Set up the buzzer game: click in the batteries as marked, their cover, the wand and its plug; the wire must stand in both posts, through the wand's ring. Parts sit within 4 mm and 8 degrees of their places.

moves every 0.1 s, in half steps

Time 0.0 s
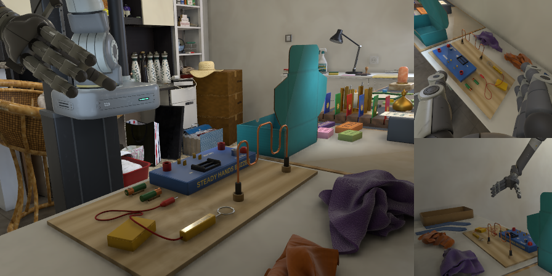C514 R445512416583554491501481402152t500408676i530590678m500590678r470590678e410407491

hold
B495500500
B482500500
B466500500
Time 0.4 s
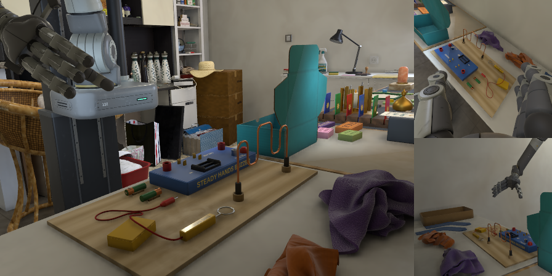C514 R443513418583555491501482402152t500408676i530590678m500590678r470590678e408408494

B456500500
B455500500
B462500501
B476500501
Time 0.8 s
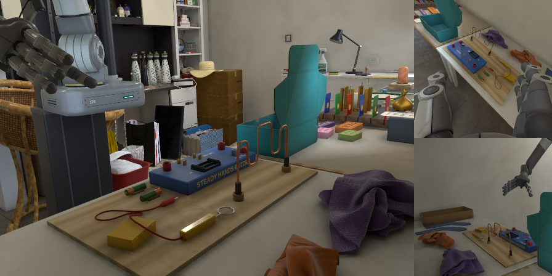C514 R428512433584554490501481402152t500408676i530590678m500590678r470590678e395407507

hold
hold
hold
hold
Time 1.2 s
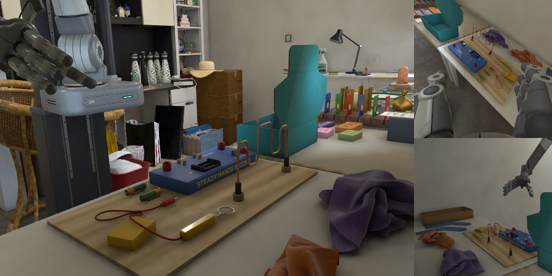C514 R428512433583554491501481402152t500408676i530590678m500590678r470590678e394408508

hold
hold
hold
Ri500504498r500504498
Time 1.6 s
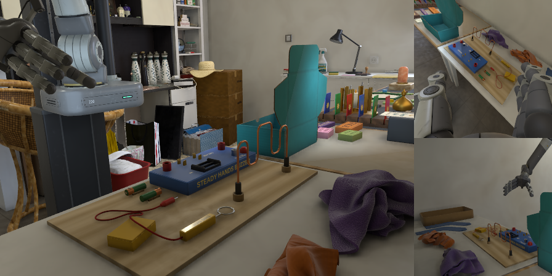C514 R428512434583554491501481402152t500408676i530590678m500590678r470590678e394407508

Ri500515493r500515493
Ri500524487r500524487
Ri500528483r500528483
Ri500521485r500521485
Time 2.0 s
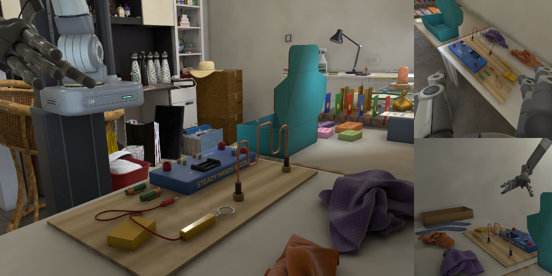C514 R428512434583554491501481402152t500407676i530616664m500590678r470616664e394407508

hold
hold
Ri500502498r500502498
Rt500503500m500498500
R506510499503508505500t500511500m500489500
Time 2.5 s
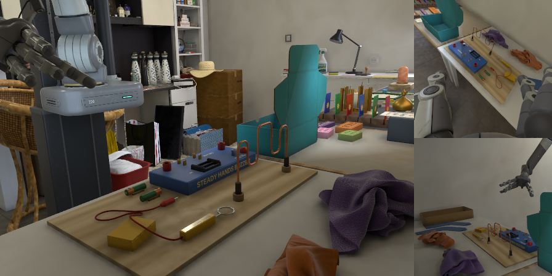C514 R428512434583554491501481402152t500408676i530624657m500590678r470624657e394407508

R514524498509518509500t500512500m500488500
R526540500516530516500t500511499m500489499
R533552497521540521500t500508499m500490499
R535552497521542521500t500507500m500489500
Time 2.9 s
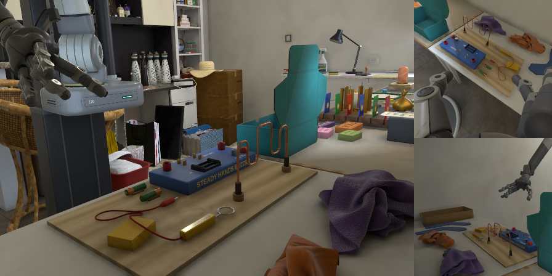C514 R432519433576563483486490402132t500421676i530624657m500576678r470624657e396406513

R531546496517538521500t500506500m500488500
R525536498514530516500t500507500m500488500
R520524499510524514500t500507500m500488500
R512514498505514509500t500508500m500488500
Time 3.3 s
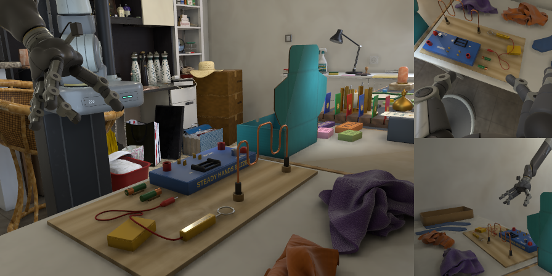C514 R438530432560575473459500409108t500429676i530624657m500560678r470624657e399405517

R504508501501504504500t500508499m500488500
R500504500t500509499m500488497
Rt500509500m500488492
Rt500509500m500488487
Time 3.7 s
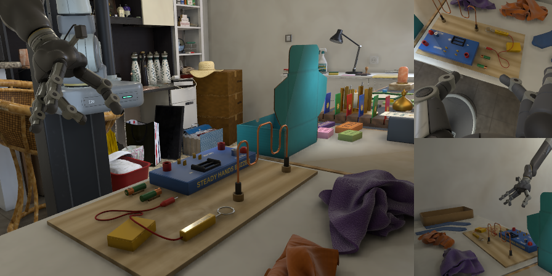C514 R439531432558577473458500409083t500438676i530624657m500545675r470624657e399405518

Rt500510500m500488485
Rt500510500m500490490
Rt500510498m500497495
Rt500512490m500497498
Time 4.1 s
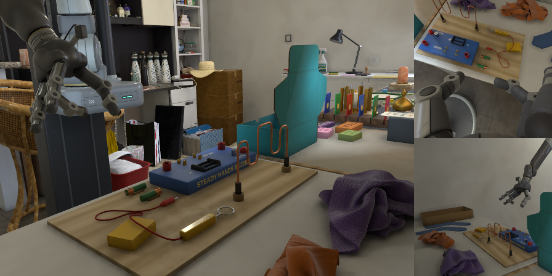C514 R439531432558577473458500409060t500449676i530624657m500532661r470624657e399405518

Rt500512486
Rt500512485
Rt500509493m500498500
Rt500506502i500496503m500488496r500496503
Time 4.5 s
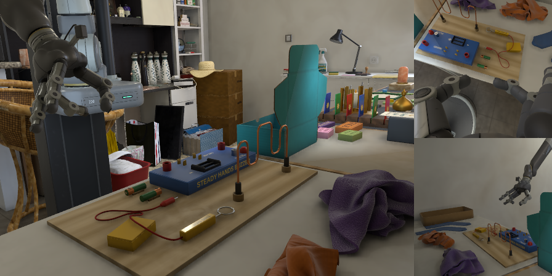C514 R439531432558577473458500409043t500464660i530624657m500530660r470624657e399405518

Rt500496503i500501500m500500501r500501500
Rt500500497m500502501
R507508497499490506500t500507495m500497502
R515518494496474514500t500510496m500491500
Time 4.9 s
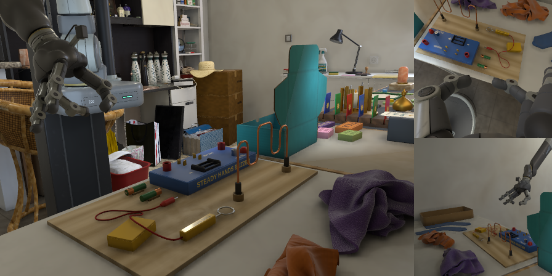C514 R439531432558577473459499409040t500465661i530625657m500528660r470625657e400405516

R524530487493458523500m500490500
R531538484489446531500t500511499m500495500
R535540483489440535500t500502499i500498502m500496498r500498502
R537542483489438535500t500508495i500493506m500485492r500493506
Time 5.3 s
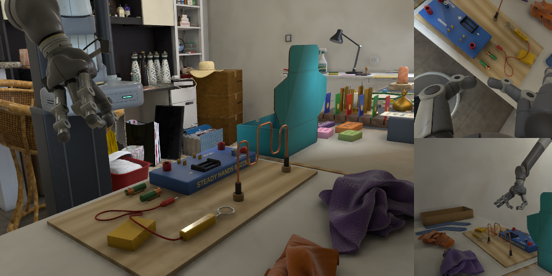C514 R446539429547588489500488401019t500476658i530625657m500519660r470625657e405409506

R537542483489438535500t500502500i500500501m500499500r500500501
R539542485489440535500t500503501
R539544485487440536500t500500501m500503503
R536546487487438536500t500502501m500503502
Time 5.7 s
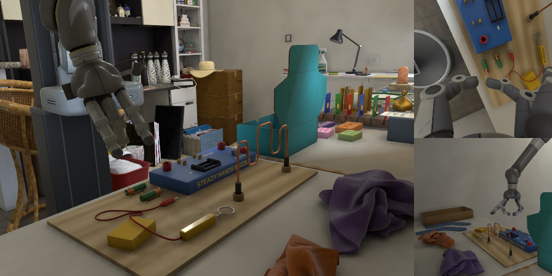C514 R453549425524597499549486414014t500479658i530624658m500516659r470624658e417415496

R530542488489444533500i500501499r500501499
R525540492490452527500
R519540493493468517500
R513540496497488508500
